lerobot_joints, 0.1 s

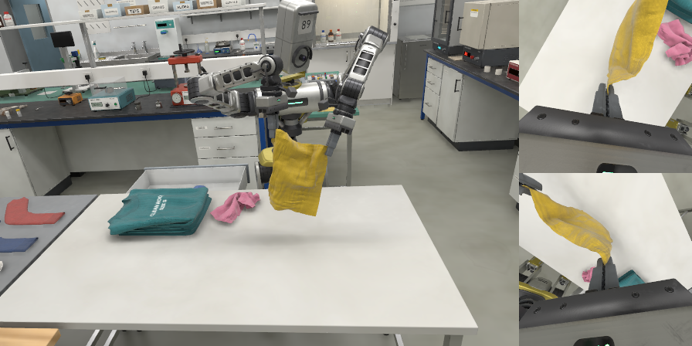R joints 119 30 -91 86 107 -103 8, 470 -138 1176, 13 -5 -99, 74 -66 13, 2. L joints 143 12 -147 91 -11 41 119, 500 31 1103, 19 -43 -88, -98 -12 -16, 2. Torso joints 417. Base. Camera 1591 -285 1571, -90 7 -42, 12 99 -8
{"right_j1.pos": 118.9, "right_j2.pos": 30.2, "right_j3.pos": -90.8, "right_j4.pos": 85.8, "right_j5.pos": 106.6, "right_j6.pos": -103.3, "right_j7.pos": 8.4, "right_grip.pos": 2, "left_j1.pos": 143.2, "left_j2.pos": 11.7, "left_j3.pos": -146.8, "left_j4.pos": 91.3, "left_j5.pos": -10.7, "left_j6.pos": 41.2, "left_j7.pos": 119.0, "left_grip.pos": 2, "t1.pos": 417.0, "forward.pos": 0.0, "left.pos": 0.0, "turn_left.pos": 0.0}

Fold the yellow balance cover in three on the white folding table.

{"right_j1.pos": 118.1, "right_j2.pos": 29.7, "right_j3.pos": -90.9, "right_j4.pos": 88.7, "right_j5.pos": 105.5, "right_j6.pos": -103.0, "right_j7.pos": 2.8, "right_grip.pos": 5, "left_j1.pos": 146.0, "left_j2.pos": 11.6, "left_j3.pos": -146.9, "left_j4.pos": 93.7, "left_j5.pos": -16.4, "left_j6.pos": 43.7, "left_j7.pos": 123.2, "left_grip.pos": 0, "t1.pos": 417.1, "forward.pos": -0.1, "left.pos": 0.1, "turn_left.pos": 0.0}
